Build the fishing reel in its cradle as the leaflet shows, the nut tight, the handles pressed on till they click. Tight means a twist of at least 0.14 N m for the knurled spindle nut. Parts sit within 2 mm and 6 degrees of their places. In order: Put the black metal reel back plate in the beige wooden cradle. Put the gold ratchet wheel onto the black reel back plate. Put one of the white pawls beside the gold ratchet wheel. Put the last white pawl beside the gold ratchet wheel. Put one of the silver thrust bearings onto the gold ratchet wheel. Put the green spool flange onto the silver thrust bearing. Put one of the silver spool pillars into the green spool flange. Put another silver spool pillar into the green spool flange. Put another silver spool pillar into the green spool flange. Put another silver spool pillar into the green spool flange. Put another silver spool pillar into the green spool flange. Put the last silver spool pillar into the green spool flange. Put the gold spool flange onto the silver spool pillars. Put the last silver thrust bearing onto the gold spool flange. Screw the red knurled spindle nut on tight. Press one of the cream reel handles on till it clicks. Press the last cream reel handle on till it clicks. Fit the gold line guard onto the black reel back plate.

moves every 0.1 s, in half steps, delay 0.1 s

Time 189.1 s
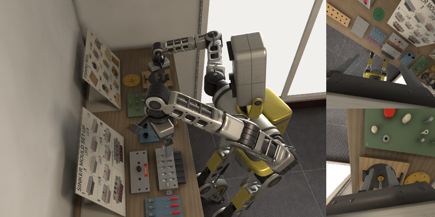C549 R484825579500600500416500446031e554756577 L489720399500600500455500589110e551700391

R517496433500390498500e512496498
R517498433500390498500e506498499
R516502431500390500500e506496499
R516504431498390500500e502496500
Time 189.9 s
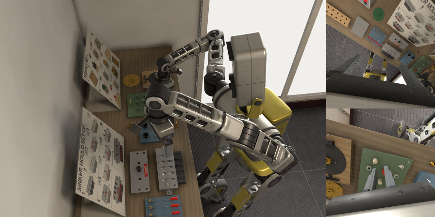C549 R491825550499600501562501421020e557754577 L489720399500600500455500589110e551700391

R515516435500390498500e474498504
R514520439500394498500
R512524454498414500500
R508526471498440500500
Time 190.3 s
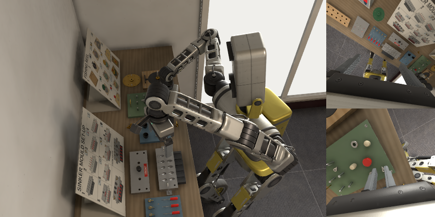C549 R494829536500600500599500489020e551753577 L489720400500600500455500589110e551700391

R504518485500468500500
R499506496500490500500
R500500500
hold
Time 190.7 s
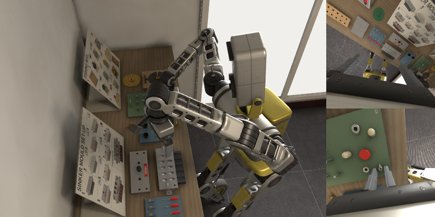C549 R495832534500600500599500510020e547752577 L489720399500600500455500589110e551700391

hold
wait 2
R498504502500502500500
R498510502500504500500
R500512500
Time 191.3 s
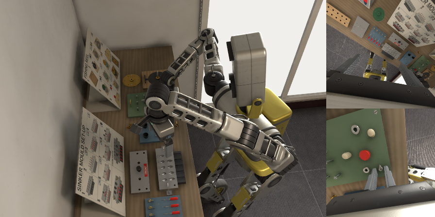C549 R495832534500600500600500509020e547752577 L489720399500600500455500589110e551700391

R500512500
hold
hold
hold
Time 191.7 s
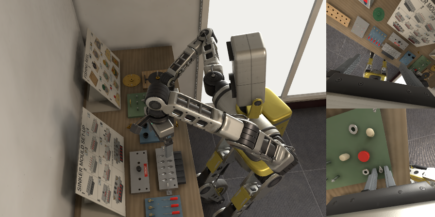C549 R495834534500600500600500508020e546752577 L489720399500600500455500589110e551700391

R500500500500500500480
hold
hold
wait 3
R499486506e516506502
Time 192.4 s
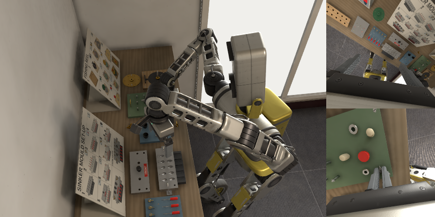C549 R495834534500600500600500508009e546752577 L489720399500600500455500589110e551700391

R496474517
R490468540
R483470567
R480476586e534496497
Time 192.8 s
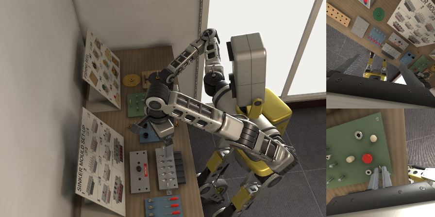C549 R494830538500600500600500508009e551752577 L489720399500600500455500589110e551701391

R477484594e522500497
R476490598500498500500e512502498
R476494598e504502499
R474498599e492506501
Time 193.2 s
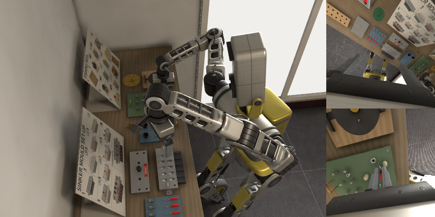C549 R489826558500600499600500509009e556752576 L489720399500600500455500589110e551700391

R475504596e486508502
R476512590
R479518582
R486522555
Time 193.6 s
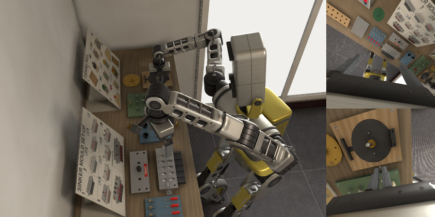C549 R484827579500600499600500509009e553753577 L489720399500600500455500589110e551700391

R494524527
R497514510
R498504502
hold
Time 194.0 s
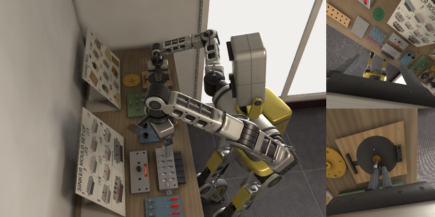C549 R482831587500600500600500509009e550754577 L489720399500600500455500589110e551700391

hold
hold
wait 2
R499506504
R495510507500498500500
